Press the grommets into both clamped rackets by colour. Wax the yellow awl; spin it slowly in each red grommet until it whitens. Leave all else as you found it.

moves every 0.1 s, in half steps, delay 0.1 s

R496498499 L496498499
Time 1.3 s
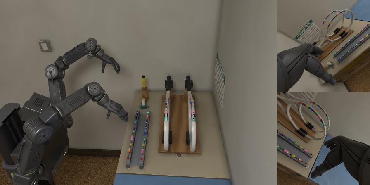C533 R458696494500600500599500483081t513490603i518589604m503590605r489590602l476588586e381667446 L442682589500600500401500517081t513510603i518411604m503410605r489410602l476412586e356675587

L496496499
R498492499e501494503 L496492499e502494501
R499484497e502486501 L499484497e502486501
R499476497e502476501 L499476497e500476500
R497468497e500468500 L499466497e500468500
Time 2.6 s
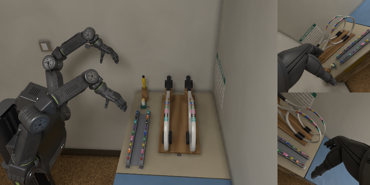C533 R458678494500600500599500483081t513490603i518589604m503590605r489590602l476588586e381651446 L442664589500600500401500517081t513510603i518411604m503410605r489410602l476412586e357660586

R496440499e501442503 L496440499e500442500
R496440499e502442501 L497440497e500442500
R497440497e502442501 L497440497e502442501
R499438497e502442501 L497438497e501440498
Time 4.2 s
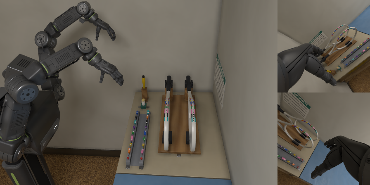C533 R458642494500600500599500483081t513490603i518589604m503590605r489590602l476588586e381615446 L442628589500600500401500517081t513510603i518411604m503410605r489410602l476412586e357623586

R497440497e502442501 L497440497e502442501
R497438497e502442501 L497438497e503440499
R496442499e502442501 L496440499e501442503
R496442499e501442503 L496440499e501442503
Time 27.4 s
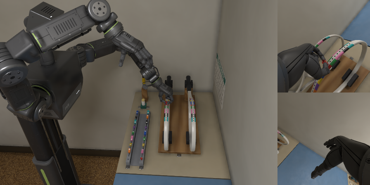C533 R491591432500600500598500478081t513490603i518589604m503590605r489590602l476588586e405567399 L524699522504600495408506539001t516472590i516453592m505462552r491464547l482465543e462636596

hold
hold
hold
L497498501
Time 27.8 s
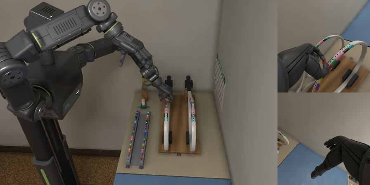C533 R491591432500600500598500478081t513490603i518589604m503590605r489590602l476588586e404567399 L523699522504600495408506539001t516472590i516453592m505462552r491464547l482465543e462636596

Li500507495
L499500504502500501500
L499502502
L499506502
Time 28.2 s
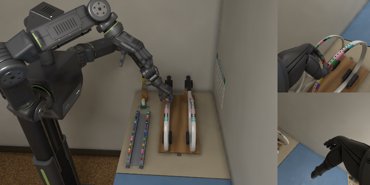C533 R491591432500600500598500478081t513490603i518589604m503590605r489590602l476588586e405567399 L523699522504600495408506539002t516472590i515454591m505462552r491464547l482465543e462636596

L498508499
L498508499
L496506499
hold
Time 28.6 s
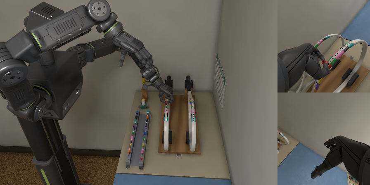C533 R491591432500600500598500478081t513490603i518589604m503590605r489590602l476588586e404567399 L524700523504600495408505539002t516473590i516454591m505463552r491464547l482465543e462636596

hold
hold
L498500499
L498504499
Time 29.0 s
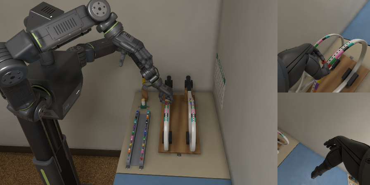C533 R491591432500600500598500478081t513490603i518589604m503590605r489590602l476588586e404567399 L523700523504600495408505539002t516473590i516454591m505463552r491464547l482465543e462636596

L498508499
L498512499t499494497i501505498
L498512499t499495498
hold
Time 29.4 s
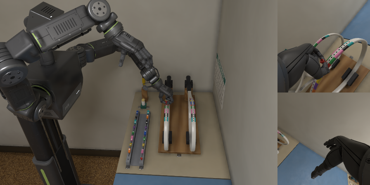C533 R491591432500600500598500478081t513490603i518589604m503590605r489590602l476588586e404567399 L524702523504600495408505539000t515470589i516456590m505463552r491464547l482465543e463637596

Li501505498
hold
L496500499
Lt501494498i501506497
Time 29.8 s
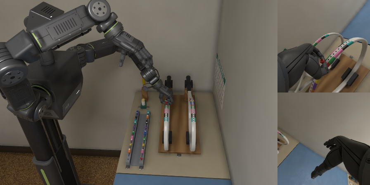C533 R491591432500600500598500478081t513490603i518589604m503590605r489590602l476588586e404567399 L524703523504600495408505539000t515470590i516456591m505463552r491464547l482465543e463637596

hold
L496498499
L496492499501502503500
L496484499
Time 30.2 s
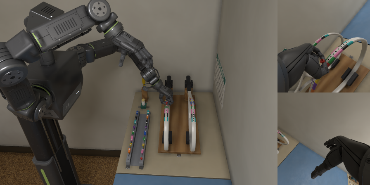C533 R491591432500600500598500478081t513490603i518589604m503590605r489590602l476588586e404567399 L524703523504600495408505539000t515470590i517456591m505463552r491464547l482465543e463637596

L496476499
L496474499500500500500
L498480499
hold
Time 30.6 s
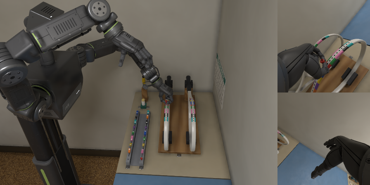C533 R491591432500600500598500478081t513490603i518589604m503590605r489590602l476588586e404567399 L523700522503600496408504540000t515470590i517456591m505463552r491464547l482465543e463636596

hold
hold
hold
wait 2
L497502501505500498500t502494497
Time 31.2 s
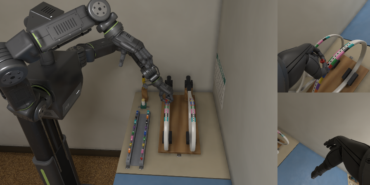C533 R491591432500600500598500478081t513490603i518589604m503590605r489590602l476588586e405567399 L524699522503600496408504540000t515470590i517456591m505463552r491464547l482465543e462636596

L499506502511500498500
L500508500
L498510499
L498510499
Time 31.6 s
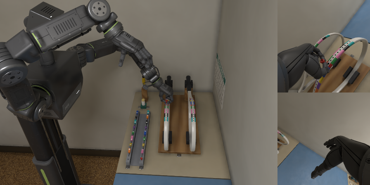C533 R491591432500600500598500478081t513490603i518589604m503590605r489590602l476588586e404567399 L524700523503600500408503540000t516470590i517456591m505463552r491464547l482465543e463636595

L496512499
L498512499
L498510499
L498506499
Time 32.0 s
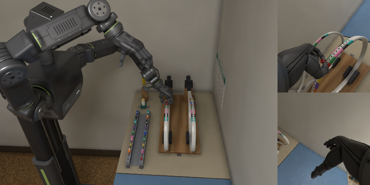C533 R491591432500600500598500478081t513490603i518589604m503590605r489590602l476588586e404567399 L524702523503600501408503540000t516470590i517456591m505463552r491464547l482465543e464637595

hold
hold
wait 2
L496502501t502495498
hold
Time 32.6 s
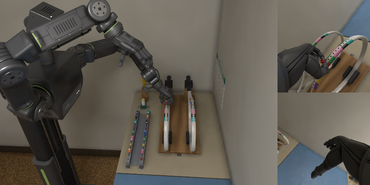C533 R491591432500600500598500478081t513490603i518589604m503590605r489590602l476588586e404567399 L524703523503600501408503540000t516470590i517456591m505463552r491464547l482465543e464637594

L496504499
hold
L498498499
hold
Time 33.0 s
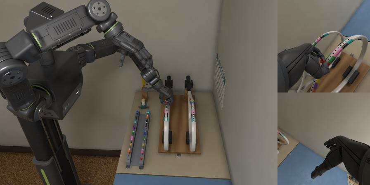C533 R491591432500600500598500478081t513490603i518589604m503590605r489590602l476588586e404567399 L524703523504600501408503540000t517470590i517456591m505463552r491464547l482465543e464637594

hold
hold
hold
hold
Lt501496499
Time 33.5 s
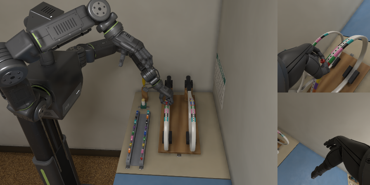C533 R491591432500600500598500478081t513490603i518589604m503590605r489590602l476588586e404567399 L524703523503600501408503540000t517470590i517456591m505463552r491464547l482465543e464637594

Lt500498500i500502499
Lt500501500i500499500
Lt500501500
Lt500502500i500498500
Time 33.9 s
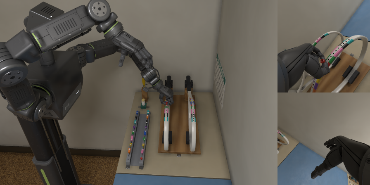C533 R491591432500600500598500478081t513490603i518589604m503590605r489590602l476588586e404567399 L524703523503600501408503540000t517471591i517456591m505463552r491464547l482465543e464637594

Lt500503500i500498500
Lt500505500i500494500m500500501r500500501l500500501
Lt499506500i499493500m500501505r500500503l500502502
Lt498504500r500501503l501503503
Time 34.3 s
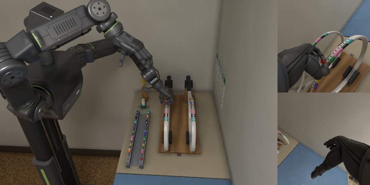C533 R491591432500600500598500478081t513490603i518589604m503590605r489590602l476588586e404567399 L524703523503600501408503540003t517474590i517452591m505463552r491464547l482464543e464637594

Lt498500500m500500505r500502505l500501503
Lt499497500i499499500m500500505r500501503l500500502
Li499500500m500500505r500500503l500500501
Lr500500502l500500501
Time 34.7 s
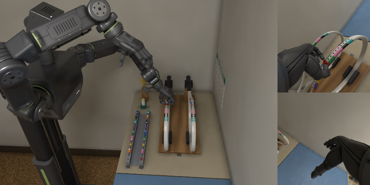C533 R491591432500600500598500478081t513490603i518589604m503590605r489590602l476588586e404567399 L524703523503600501408503540008t515476590i515447591m505463559r492466552l481467547e464637594

Ll500500501
Lr500500502l501500501
Ll501500501
Lr500500501l500500501
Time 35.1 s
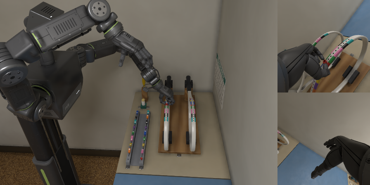C533 R491591432500600500598500478081t513490603i518589604m503590605r489590602l476588586e404567399 L524703523503600501408503540006t515474590i515447592m505464562r492466554l482467548e464637594

Lt500503500i500497500l500500501
Lt499507500i499494500l500500501
L496498499t499506500
hold
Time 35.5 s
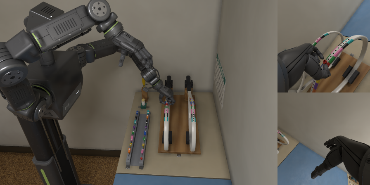C533 R491591432500600500598500478081t513490603i518589604m503590605r489590602l476588586e404567399 L524703523503600501408503540013t514478590i514443592m505463562r492466555l482467549e464637594

Ll500500501
L497496501
L497492501
L498484499
L494474498
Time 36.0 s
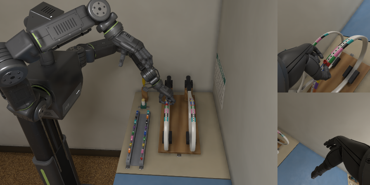C533 R491591432500600500598500478081t513490603i518589604m503590605r489590602l476588586e404567399 L524702523503600501408503540016t514480590i514441592m505463562r492466555l482467550e464637595

L481456495500502500500
L462442488
L431446468500504500500
L403462445500508500500
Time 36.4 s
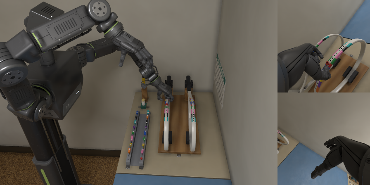C533 R491591432500600500598500478081t513490603i518589604m503590605r489590602l476588586e404567399 L522697522503600501409503540016t514480590i514441592m505463562r492466555l482467550e463635596

L388496423500510500500
L388532410501512503500e535524462
L398566405501512503500e549540443
L413588406499514504500e551552431
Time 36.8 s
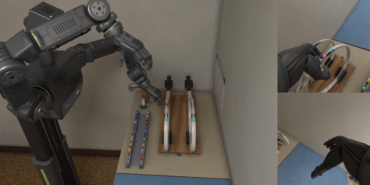C533 R490590432500600500598500478081t513490603i518589604m503590605r489590602l476588586e405567399 L505696511504600501411503545016t514480590i514441592m505463562r492466555l482467550e464636595

L424608412499514504500e547566425
L432618418499514504500
L441628423499514502500
L450634428499514502500
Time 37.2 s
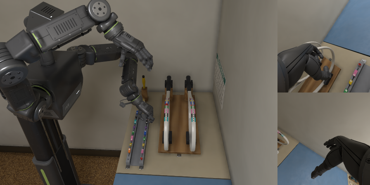C533 R491591432500600500598500478081t513490603i518589604m503590605r489590602l476588586e405567399 L493713497502600501414501551016t514480590i514441592m505463562r492466555l482467550e471645584

L458640435499514502500e508590426
L464644442499514502500e501586428
L469646450497512501500e491584431
L475644459499512502500e483582436
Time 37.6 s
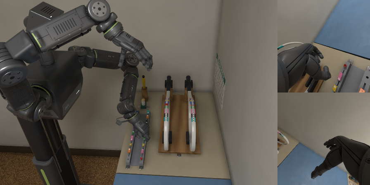C533 R491591432500600500598500478081t513490603i518589604m503590605r489590602l476588586e404567399 L487732488500600501418500557016t514480590i514441592m505463562r492466555l482467550e474659572

L481628472e479572447
L487606483500506500500e479558458
L494580493e482544472
L496560499t500498500i500502500e485532482
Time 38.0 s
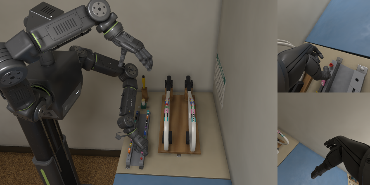C533 R491591432500600500598500478081t513490603i518589604m503590605r489590602l476588586e404567399 L484753482499600501421499561016t514480590i514441592m505463562r492466555l482467550e471671562

L499542502t500499500e488522487
L499532502t501496499i501504499m500500498r500500499l501500499e491516490
L499520502t500498500i500502500m499500500r500501500l501500500
L497514501i500502500m499500500
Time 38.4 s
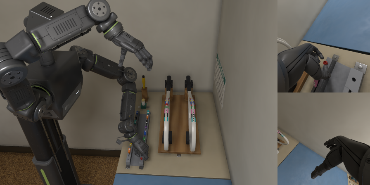C533 R491591432500600500598500478081t513490603i518589604m503590605r489590602l476588586e405567399 L484761482500600500421499562012t514478590i515444591m505463561r492466555l482467550e469676560

Lt500501501i500500501m500500501r500500501
Lt501500500i500502500
Lt500499500i500499500
Lt500499500i500499500
Li500499500
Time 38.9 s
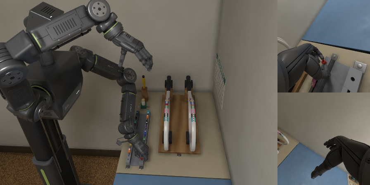C533 R491591432500600500598500478081t513490603i518589604m503590605r489590602l476588586e405567399 L484763482500600500421500561011t514478590i514445592m505464562r492466556l482467550e468677559

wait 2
L500498500
L503498499t500498500i500502500
Lt500495500i500505500
hold
Li501505500
Li501505500
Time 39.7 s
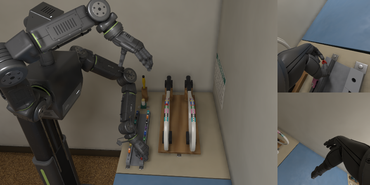C533 R491591432500600500598500478081t513490603i518589604m503590605r489590602l476588586e405567399 L484763482500600500421500561005t514473591i515447592m505464562r492466556l482467550e468677559

Lt500499500i501505500
Lt500503499i500501499
Lt500500498i500502498m500500499r500500499l500500499
Lt501496497i501504497m500500497r500500497l500500498
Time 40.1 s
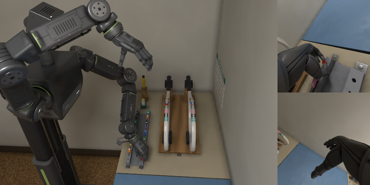C533 R491591432500600500598500478081t513490603i518589604m503590605r489590602l476588586e405567399 L484763482500600500421500561003t514473591i516451592m505464562r492466556l482467550e468677559

hold
Lt501496499i501505498m500500497r500500497l500500498
L497496501m500500497l501500498
L497490501t500496499r500500498
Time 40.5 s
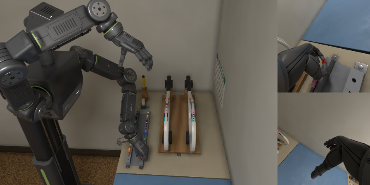C533 R491591432500600500598500478081t513490603i518589604m503590605r489590602l476588586e405567399 L484763482500600500421500561002t515472589i516453591m505463559r492466553l482467548e468677559

L497482501t500495499m500500497r500500498l500500498
L499474502i500505498r500500498l500500498
L499458502t501495498m500500498r500500498
L500440506497498501500m500500498r500500498l500500498
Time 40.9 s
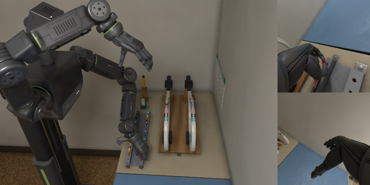C533 R491591432500600500598500478081t513490603i518589604m503590605r489590602l476588586e405567399 L484761482500600500421500562001t514472590i516453591m505463556r492466551l482467546e469676560

L505412515495498502500e520450537
L511388523492496505500e521432553
L516370531488494509500m500499499r500499499l500499499e518418566
L522360540485492512500e510410578
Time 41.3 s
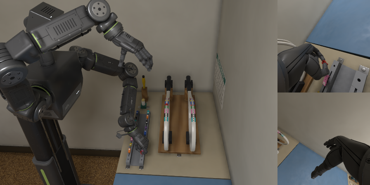C533 R491591432500600500598500478081t513490603i518589604m503590605r489590602l476588586e405567399 L485751483499600499421500561001t514472590i515453591m505463554r492467549l482467544e471669565

L530358547482490515500e499408585
L536358552479490516500e489404588
L544362554479490516500r499499499l500499500e482402585
L551366557481490512500e476402578
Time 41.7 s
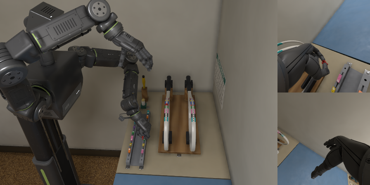C533 R491591432500600500598500478081t513490603i518589604m503590605r489590602l476588586e404567399 L489727490493599489418500557002t514472590i515453591m505462553r492466548l482466543e472655578

L562372559484490509500
L570378560487490506500
L580386559494490504500
L591396559500488500500
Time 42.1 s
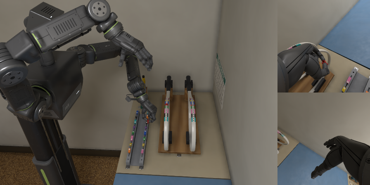C533 R491591432500600500598500478081t513490603i518589604m503590605r489590602l476588586e405567399 L498707498488597480415500552002t514472590i515453591m505462553r491465547l482465543e468641590

L605410558508488496500
L614424555514488492500
L624440552518490492500
L631456548521490489500e530468464
